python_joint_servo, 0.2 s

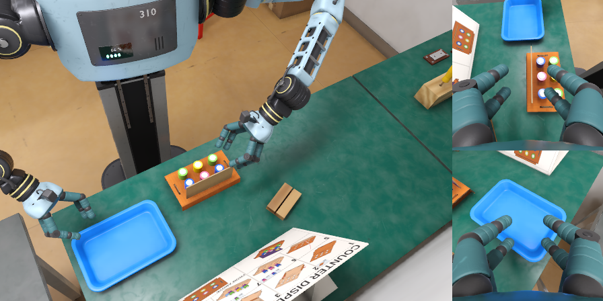R joints 9 95 -60 133 -2 -6 152, 359 -230 129, 53 53 -67, 71 -71 0, 40, tips 19 -28 131, 19 28 131, -19 28 131, -19 -28 131. L joints 72 92 -105 134 -69 33 -157, 323 169 183, 14 -71 -68, -99 -14 -6, 50, tips 19 33 131, 19 -33 131, -19 -33 131, -19 33 131. Torso joints 769. Base. Camera 749 -89 974, -47 27 -84, 37 92 9
right.servo_j([0.162, 1.660, -1.039, 2.313, -0.043, -0.111, 2.647])
right.gripper.move(0.040)
right.move_thumb(0.019, -0.028, 0.131)
right.move_index(0.019, 0.028, 0.131)
right.move_middle(-0.019, 0.028, 0.131)
right.move_ring(-0.019, -0.028, 0.131)
left.servo_j([1.256, 1.607, -1.829, 2.345, -1.204, 0.571, -2.743])
left.gripper.move(0.050)
left.move_thumb(0.019, 0.033, 0.131)
left.move_index(0.019, -0.033, 0.131)
left.move_middle(-0.019, -0.033, 0.131)
left.move_ring(-0.019, 0.033, 0.131)
torso.move(0.769)
base.move(0.000, 0.000, 0.000)

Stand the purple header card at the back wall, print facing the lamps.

right.move_middle(-0.019, 0.029, 0.131)
right.move_ring(-0.019, -0.029, 0.131)
left.servo_j([1.298, 1.655, -1.774, 2.249, -1.021, 0.707, -2.902])
